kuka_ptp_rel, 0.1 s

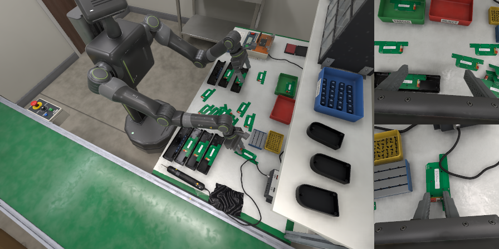R joints 65 4 39 -1 -68 19, 822 -163 781, 57 -7 -82, -12 -99 0, 24. L joints 55 15 88 14 -110 12, 697 227 914, 53 0 -85, 0 -100 0, 110. Torso joints 548. Camera 754 -542 1623, -26 41 -87, 90 44 -6

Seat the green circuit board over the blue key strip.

R: PTP_REL {A1 -2.31, A2 -0.43, A3 6.25, A4 -0.56, A5 -3.98, A6 -0.21}
R: GRIP(0.0)
